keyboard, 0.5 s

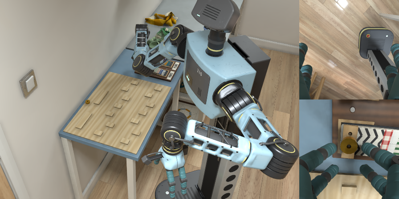R -29 1218 1682, 0 100 0, 96 0 -27, 34, tips 18 -25 131, 19 25 131, -19 24 131, -19 -24 131. L 77 892 633, 0 100 0, -35 0 94, 112, tips 19 66 131, 19 -66 131, -19 -66 131, -19 66 131. Base. Camera 1288, 1 67 74, 100 -2 0

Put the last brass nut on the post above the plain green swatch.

R> a28 r1 s27 i1 q25 j1 x3 thumb 0 2 -1 index 0 -1 -1 middle 0 -1 0 ring 0 1 0
